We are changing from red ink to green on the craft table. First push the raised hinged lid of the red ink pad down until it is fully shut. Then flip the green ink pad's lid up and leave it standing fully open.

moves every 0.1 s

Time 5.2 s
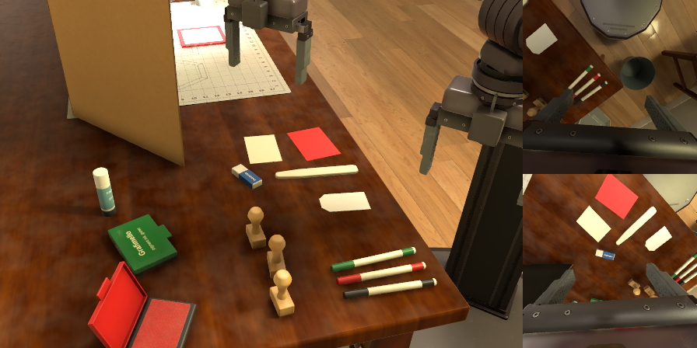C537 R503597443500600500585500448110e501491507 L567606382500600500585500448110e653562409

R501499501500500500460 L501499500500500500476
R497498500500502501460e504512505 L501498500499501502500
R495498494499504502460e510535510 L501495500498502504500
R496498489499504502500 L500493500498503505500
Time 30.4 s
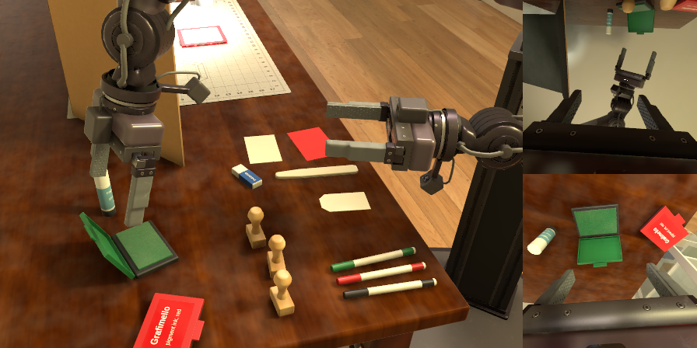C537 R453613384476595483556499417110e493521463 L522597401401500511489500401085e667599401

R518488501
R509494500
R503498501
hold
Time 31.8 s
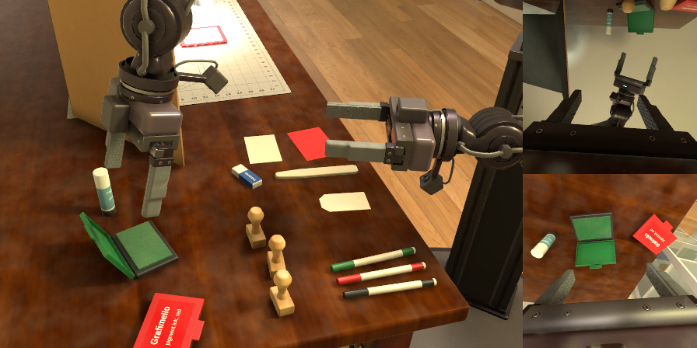C537 R458609384476596483556500417110e493520464 L522597401401500511489500401085e667599401

hold
hold
hold
hold
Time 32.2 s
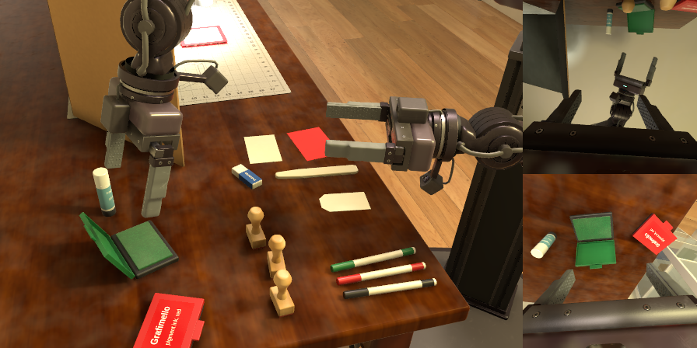C537 R458609384476596483556500417110e493520464 L522597401401500511489500401085e667599401

done
